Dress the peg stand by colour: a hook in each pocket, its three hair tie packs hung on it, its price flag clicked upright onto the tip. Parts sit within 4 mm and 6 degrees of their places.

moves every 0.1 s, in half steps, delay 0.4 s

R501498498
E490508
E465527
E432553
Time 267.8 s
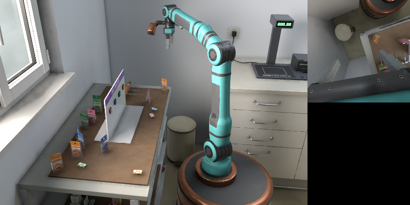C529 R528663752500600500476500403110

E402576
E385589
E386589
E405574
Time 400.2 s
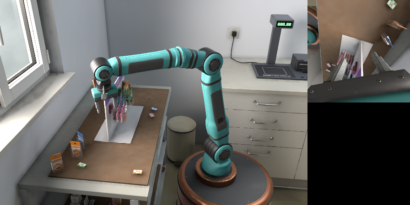C529 R441682566502598520405508469070

R411564496512578510500
R425556498511568509500
R440546500509558509500
R458532500507542507500
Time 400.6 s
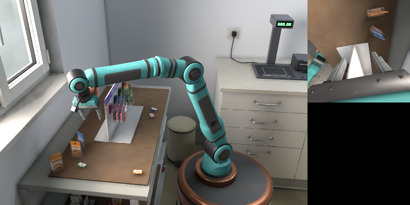C529 R425691563514596524402511514070

R473520500504528505500
R486510499503516503500
hold
hold
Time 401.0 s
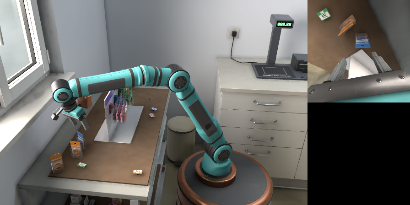C529 R409703562520595523419503559070

hold
hold
hold
R503496503
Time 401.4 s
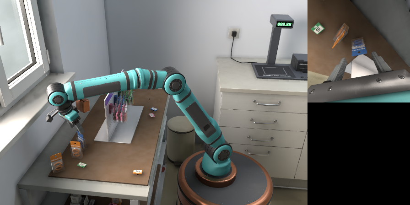C529 R405706562521595523428500569070

hold
R503494503
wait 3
R506512503500502500500
R508530506
R511548511499502499500
R514554514
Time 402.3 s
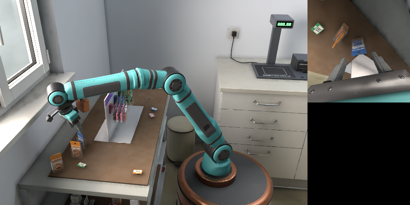C529 R405706562521595523428500569070

R514548514
R511536511
hold
hold
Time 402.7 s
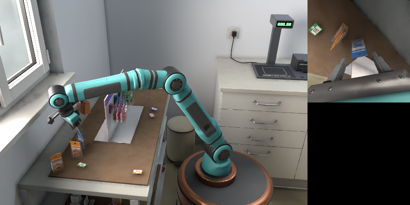C529 R406710563522595522429500570070

hold
R503498500500500500477
hold
hold
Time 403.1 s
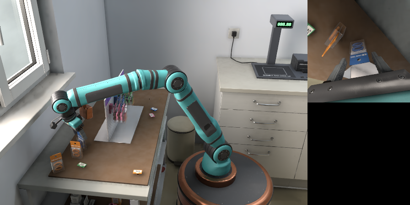C529 R407717565522595522429501570070

hold
hold
hold
R501480501
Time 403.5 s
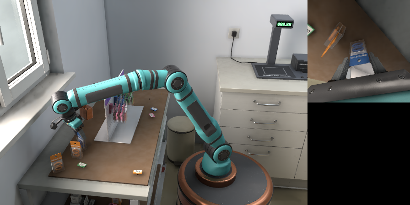C529 R407718564522595522429501570049

R503458503
R513424501497492500500
R527398502494478497500
R555386499487456493500
R581390500481436488500
R604402497476422486500
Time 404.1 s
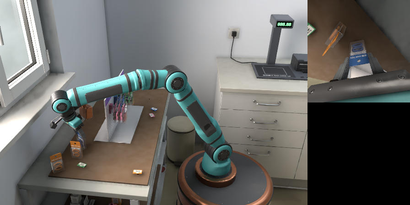C529 R407715564523595522429501570049

R619414498473418487500
R628426499471418490500
R635434507468420493500
R639446514469420496500
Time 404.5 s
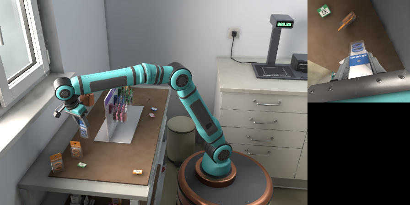C529 R415698564521595521416507553049

R642456526468422500500
R640470539468422502500
R636482553471420504500
R625498568474418508500
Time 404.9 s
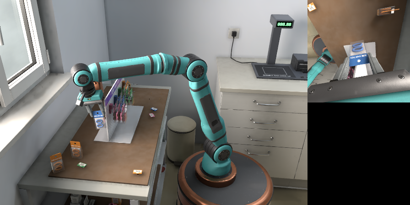C529 R435685564519597514402519506049

R613508580479418512500
R592522594486418517500
R570530607495418525500
R542540614503422535500
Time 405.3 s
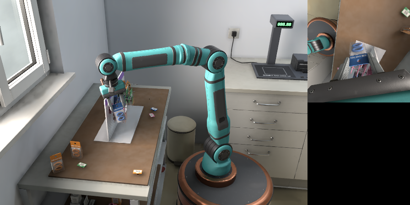C529 R459680570515599504411515458049

R518542616509430543500
R500538604514440545500
R489530588516452541500
R485520562515466533500
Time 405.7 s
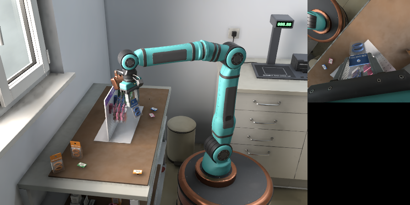C529 R475683585505600499441502420049

R486512543512478524500
R490506522507488515500
hold
R500498502
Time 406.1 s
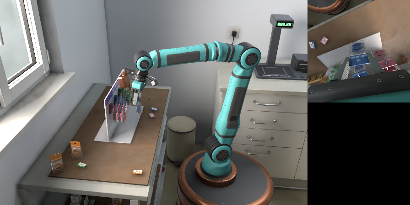C529 R477690603481598502475497403049

hold
hold
hold
hold
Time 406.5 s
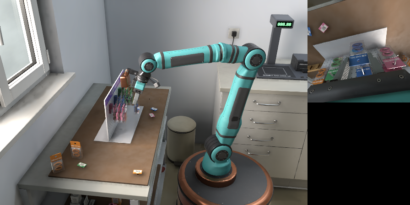C529 R475692608470595504485500401049

R500498498
hold
hold
R502498500
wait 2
R492498501
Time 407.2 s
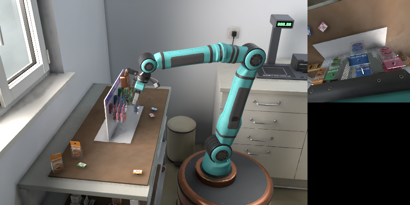C529 R475692608470595505485500401049

R480498503
R470498505
R466498505
R466496505
R464496505
R468498505
